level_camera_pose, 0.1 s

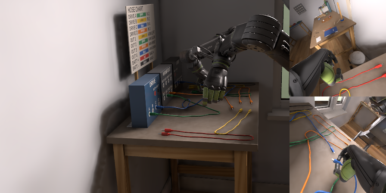R 273 450 1674, -9 98 19, 99 10 -5, 0, tips 18 35 106, 19 57 108, 7 45 63, -10 43 56, -22 42 50. L 191 367 1201, -23 97 8, 31 0 95, 9, tips 18 -30 107, 18 -64 108, 7 -43 74, -10 -40 66, -21 -39 59. Base. Camera 504, -2 26 97, 100 7 0
R568612668491598519599510495000t500500500i500500500m500500500r500500500l500500500 L548592550477597508531500595009t500500500i500500500m500500500r500500500l500500500 B500500500

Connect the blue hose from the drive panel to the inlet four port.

R565612676485598516597512520000t502513492i503486491 L548592550477597507531500595009t499501499m500499499l501500500
